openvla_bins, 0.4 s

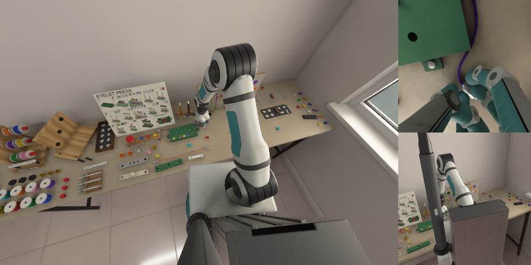R 19 -64 971, 1 47 88, 78 -55 29, 23, tips 0 28 100, 15 -5 147, 10 11 146, -11 11 147, -15 -5 147. Base. Camera 837, 0 -48 -88

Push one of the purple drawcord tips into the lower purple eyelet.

125 108 90 129 126 122 13 128 128 128 128 128 128 128 128 128 128 128 128 128 128 128 128 128 128
